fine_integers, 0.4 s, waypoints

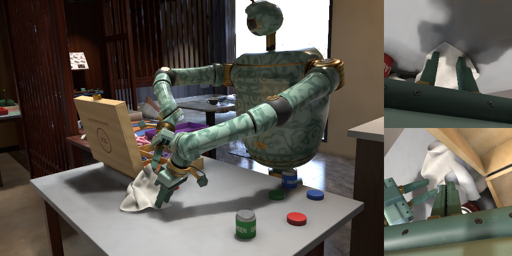R 636 -62 92, 59 28 -76, -15 -88 -44, 2. L 678 47 17, 18 -44 -88, 93 35 1, 30. Base. Camera 1170 835 437, -61 -77 -21, -78 63 -5
63570,-6200,9227,-26011,4000,-8033,164,67812,4681,1667,15403,22243,-3701,2987,0,0,0

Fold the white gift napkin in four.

63577,-6201,9220,-26010,3984,-8035,0,67817,4545,1399,15417,22241,-3707,2393,-7,0,0
